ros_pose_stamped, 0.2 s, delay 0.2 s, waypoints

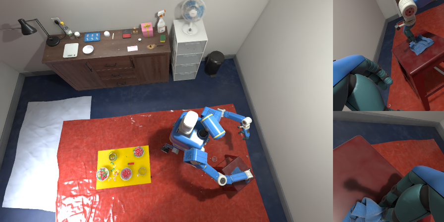R 697 -127 2, -24 14 -96, 82 -49 -28, 0, tips 8 37 124, 21 43 123, 4 52 127. L 486 243 207, -10 -18 -98, -87 50 0, 52, tips 15 -13 124, 21 -80 125, 4 -80 125. Base. Camera -135 -396 1821, -15 32 -94, 90 43 0
right_pose: {position: {x: 0.6970, y: -0.1269, z: 0.0020}, orientation: {x: -0.862, y: -0.488, z: 0.070, w: 0.122}}
right_gripper: {position: 0.0000}
right_thumb: {thumb_x: 0.0077, thumb_y: 0.0366, thumb_z: 0.1241}
right_index: {index_x: 0.0207, index_y: 0.0433, index_z: 0.1231}
right_middle: {middle_x: 0.0044, middle_y: 0.0522, middle_z: 0.1271}
left_pose: {position: {x: 0.4864, y: 0.2431, z: 0.2066}, orientation: {x: 0.498, y: -0.861, z: 0.053, w: 0.089}}
left_gripper: {position: 0.0517}
left_thumb: {thumb_x: 0.0153, thumb_y: -0.0134, thumb_z: 0.1240}
left_index: {index_x: 0.0210, index_y: -0.0802, index_z: 0.1252}
left_middle: {middle_x: 0.0040, middle_y: -0.0799, middle_z: 0.1251}
base: {forward: 0.0000, left: 0.0000, turn_left: 0.000}

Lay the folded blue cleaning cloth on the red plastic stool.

right_pose: {position: {x: 0.7009, y: -0.1281, z: 0.0066}, orientation: {x: -0.862, y: -0.488, z: 0.068, w: 0.120}}
right_thumb: {thumb_x: 0.0167, thumb_y: 0.0516, thumb_z: 0.1176}
right_index: {index_x: 0.0202, index_y: 0.0458, index_z: 0.1221}
right_middle: {middle_x: 0.0038, middle_y: 0.0537, middle_z: 0.1236}
left_pose: {position: {x: 0.4862, y: 0.2429, z: 0.2063}, orientation: {x: 0.498, y: -0.861, z: 0.053, w: 0.089}}
left_gripper: {position: 0.0521}
left_thumb: {thumb_x: 0.0154, thumb_y: -0.0134, thumb_z: 0.1240}
left_index: {index_x: 0.0211, index_y: -0.0809, index_z: 0.1252}
left_middle: {middle_x: 0.0040, middle_y: -0.0801, middle_z: 0.1251}
base: {forward: -0.0001, left: 0.0004, turn_left: 0.000}
